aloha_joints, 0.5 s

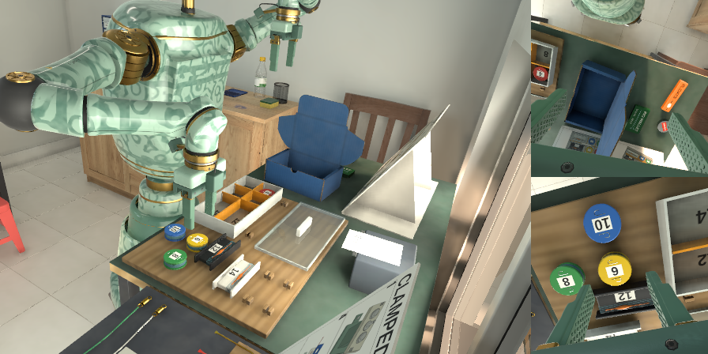R joints 74 79 -73 125 113 -103 82, 386 -357 87, 0 0 -100, 7 100 0, 57. L joints 141 40 -93 125 -88 112 -132, 330 138 337, 0 0 -100, 0 100 0, 110. Torso joints 275. Camera 765 -920 519, -35 83 -44, 90 43 10
[2.454, 0.706, -1.623, 2.183, -1.533, 1.950, -2.305, 1.00, 1.294, 1.376, -1.280, 2.179, 1.979, -1.801, 1.427, 0.52, 0.275]

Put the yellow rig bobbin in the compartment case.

[2.454, 0.705, -1.623, 2.182, -1.533, 1.951, -2.305, 1.00, 1.273, 1.381, -1.284, 2.166, 1.951, -1.775, 1.402, 0.52, 0.275]
